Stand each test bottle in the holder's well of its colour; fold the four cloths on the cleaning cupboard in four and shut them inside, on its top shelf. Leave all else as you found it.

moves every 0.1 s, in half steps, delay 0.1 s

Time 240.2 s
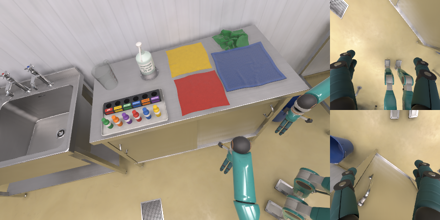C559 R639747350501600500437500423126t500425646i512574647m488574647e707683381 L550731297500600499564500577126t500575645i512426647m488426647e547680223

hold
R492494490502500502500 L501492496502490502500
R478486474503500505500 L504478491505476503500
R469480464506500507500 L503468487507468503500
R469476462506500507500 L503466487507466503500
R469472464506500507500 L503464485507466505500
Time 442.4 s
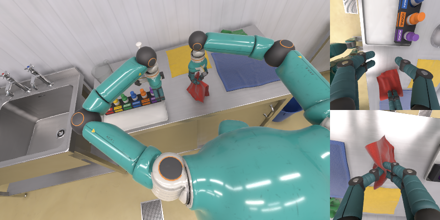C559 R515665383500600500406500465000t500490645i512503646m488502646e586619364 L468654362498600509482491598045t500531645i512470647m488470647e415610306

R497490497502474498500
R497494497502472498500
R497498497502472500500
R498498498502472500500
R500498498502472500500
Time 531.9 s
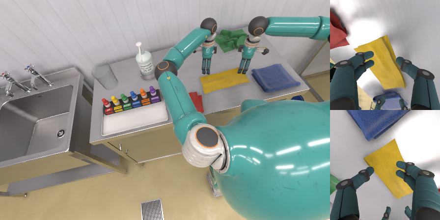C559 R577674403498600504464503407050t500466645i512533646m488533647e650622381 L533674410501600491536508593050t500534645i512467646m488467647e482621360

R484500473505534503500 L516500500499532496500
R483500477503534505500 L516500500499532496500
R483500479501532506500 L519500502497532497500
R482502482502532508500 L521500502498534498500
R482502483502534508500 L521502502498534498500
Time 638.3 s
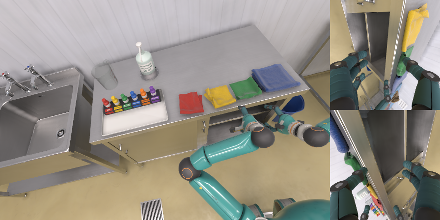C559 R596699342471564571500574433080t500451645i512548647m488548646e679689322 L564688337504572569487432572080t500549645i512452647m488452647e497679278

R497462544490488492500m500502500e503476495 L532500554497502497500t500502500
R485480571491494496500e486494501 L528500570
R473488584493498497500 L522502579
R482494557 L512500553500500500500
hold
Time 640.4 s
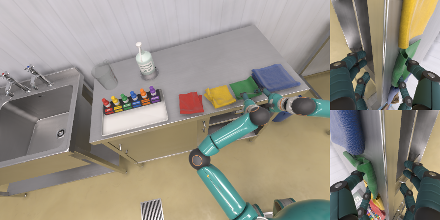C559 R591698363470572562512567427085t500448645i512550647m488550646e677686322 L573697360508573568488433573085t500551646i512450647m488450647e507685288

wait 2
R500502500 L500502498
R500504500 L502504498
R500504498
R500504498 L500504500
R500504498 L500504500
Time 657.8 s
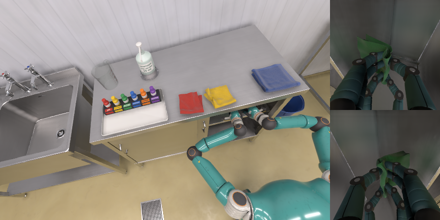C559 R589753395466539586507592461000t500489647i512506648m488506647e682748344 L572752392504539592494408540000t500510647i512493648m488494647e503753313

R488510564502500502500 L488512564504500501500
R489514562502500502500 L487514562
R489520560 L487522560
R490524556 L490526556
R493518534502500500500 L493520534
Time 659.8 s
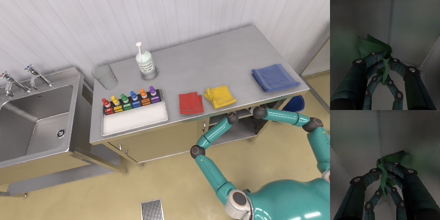C559 R586758417466536587507593464000t500489647i512506648m488506647e676751345 L568758413504537593494407537000t500510647i512493648m488494647e508756315

hold
hold
hold
hold
hold
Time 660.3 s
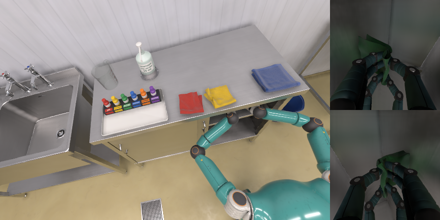C559 R586758417466536587507593464000t500489647i512506648m488506647e676751345 L568758413504537593494407537000t500510647i512493648m488494647e508756315

hold
hold
hold
hold
hold
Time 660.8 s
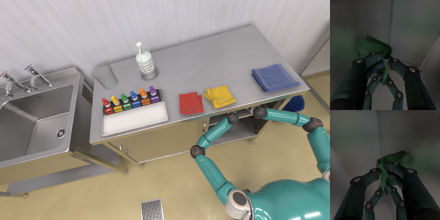C559 R586758417466536587507593464000t500489647i512506648m488506647e676751345 L568758413504537593494407537000t500510647i512493648m488494647e508756315

hold
hold
R500502500 L500502500
R502510500498500500500 L500510498
R502520498496500501500 L502520498498500498500e495502497
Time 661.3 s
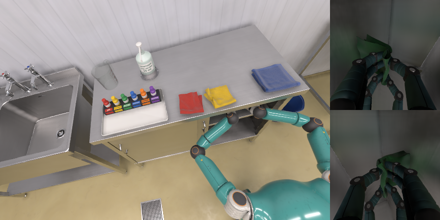C559 R586758417466536587507593464000t500489647i512506648m488506647e676751345 L568758413504537593494407537000t500510647i512493648m488494647e508756315

R501524494496502499500 L501522496496500499500
R502522491494500499500 L501520494494500499500
R504520489491500498500 L502522489491500498500
R503520487491500498500 L503520485491500498500
R503520485491500498500 L502518483491500498500
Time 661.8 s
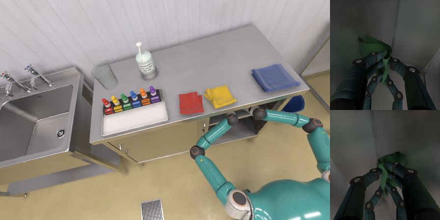C559 R586764415466541585507591459000t500489647i512506648m488506647e677752345 L568764412504541591493409542000t500510647i512493648m488494647e507757315

R503518485491500498500 L502518483491500498500
R502516483491500498500 L502518483491500498500
R504516481489500498500 L502516483489500498500
R504514481489500498500 L504514483489500498500
R504512481489500498500 L504512481489500498500
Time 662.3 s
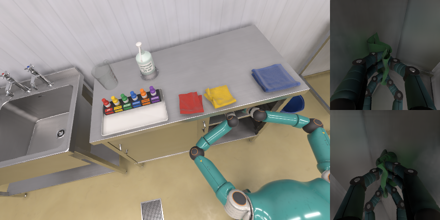C559 R587769410467549581509587451000t500489647i512507648m488506647e678753344 L569769407505549587491413549000t500509647i512493648m488494647e506758314

R504512481489500498500 L504512479489500498500
R504512479489500498500 L504510479489500498500
R504510479487500499500 L504508481487500499500
R504508479487500499500 L504508479487500499500
R505506478487500497500 L504508479487500499500
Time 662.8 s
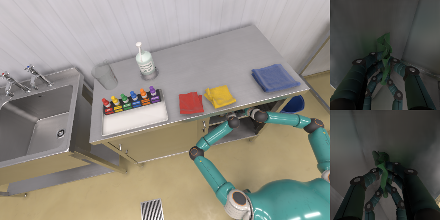C559 R588773404467557575510581443000t500489647i512507648m488506647e679753344 L570772401506558582490419558000t500509647i512493648m488494647e506758314

R505508478487500497500 L504508479487500497500
R504506479487500499500 L505506478487500497500
R504504479489500498500 L504506479489500498500
R503502487493500497500 L501502487494500499500
L501500496
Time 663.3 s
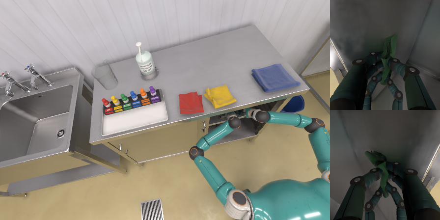C559 R589775398469566568511574434000t500490647i512507648m488506648e679752344 L571774395507566575489426566000t500509647i512493648m488494647e506757314

R500500500
hold
hold
R500496498t500527484i500480489m500481489 L498498498t500473485i500520489m500519490
R500492498500500502500t500512492i500493494m500494494 L497494497498500500500t500488493i500507495m500506495
R500494498t500495497i500508498m500509498 Lt500506498i500492498m500491499
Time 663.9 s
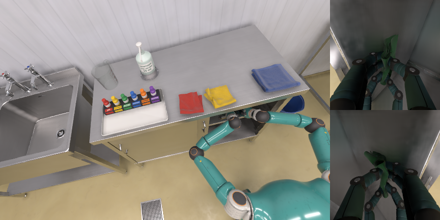C559 R589774398469567568512573433000t500490647i512507648m488506648e679751344 L571774395507567574489427567000t500509647i512493648m488494647e506757314

Rt500488499i500513499m500514499 Lt500512499i500487499m500487499
Rt500487501i500514501m500515501 Lt500515500i500486500m500485500
Ri500509501m500510501 Lt500510501i500491501m500490501
Rt500497500m500503500 Lt500503500i500497500m500496500
hold
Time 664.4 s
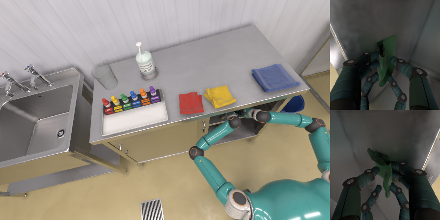C559 R589774397469566568511574433025t500478646i512520647m488521646e679751344 L571773394507568573489427568026t500522645i512479647m488479646e506756314

Rt500501500m500499500 Lm500501500
Ri500499500
R500500498 L502500498
R503500487 L503500487
R507500474498500498500 L507500474
R506500470 L508500470500500498500
R504500472 L506500472e490496494
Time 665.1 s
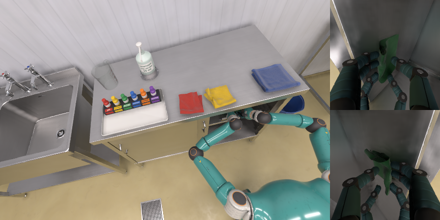C559 R590774394469567567512573433025t500479646i512520647m488521646e680751344 L572773391507567574489427568025t500522645i512479646m488479646e505757314

R505500474 L505500474498500500500
R505498476498500500500 L505498476498500500500
R504496481496500499500 L504496481496500499500
R502490483493500497500 L502488483494500499500
R501480485491500498500 L503478487494500499500
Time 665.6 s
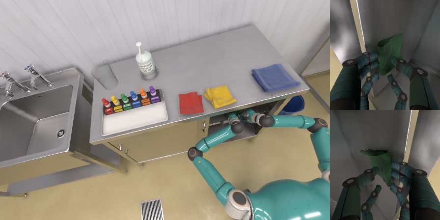C559 R591773387469569566512571431025t500479646i512520647m488521646e681751344 L573773384508569572488429569025t500522645i512479646m488479646e504756313

R502472491491500498500 L502474491491500498500
R502470498492500500500 L501472496491500498500
R500472502494500499500 L500472500493500497500
R499474504494500499500 L499474504494500499500
R497474507494500499500 L498474509494500499500
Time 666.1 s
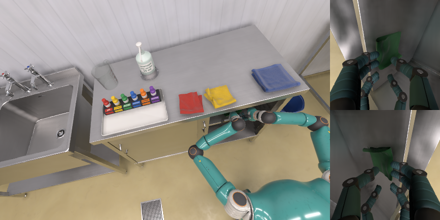C559 R591766386470574561513566426025t500479646i512520647m488521646e680746345 L573766383509574567487434574025t500522645i512479646m488479646e505752314

R499484506 L499484506
hold
R500500500 L500500500
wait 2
R491512516505506495500t500505500i500495500m500492500 L484498481503498503500
R483524534510510488500m500490500 L467494460507498505500
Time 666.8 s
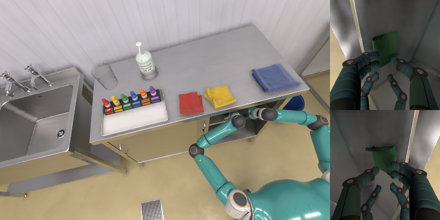C559 R591763387470575559513565425025t500479646i512520647m488521646e679744345 L573763384509575565487436576025t500522645i512479646m488479646e506749316

R478524542512512487500t500505500i500495500m500495500 L462494457509496504500
R479518544512514487500t500505500i500495500m500495500 L467494462508496507500
R479514546506512489500t500501500i500499500m500499500 L472494467506496507500
R476510548499510488500t500506497i500495498m500494498 L476494473505496505500
R474506551497510488500t500503500i500497500m500499500 L479496478505496505500
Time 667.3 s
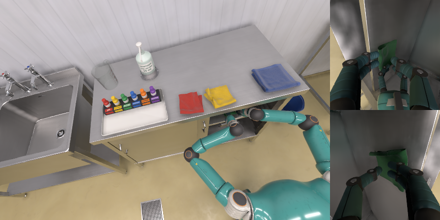C559 R586768398485572567512569429010t500485646i512514647m488512647e666744347 L564761374503571571488430570025t500522645i512479646m488479646e497749310

R475504553497510488500t500506498i500496499m500496499 L479498480505498505500
R479506554497510488500t500509497i500493498m500494498 L479496480507496505500
R483510551495510489500t500498501i500501501m500501501 L479496480507496505500
R487514552494508489500t500496502i500502501 L479496478505498505500
R492518549492506490500 L479498478505498503500
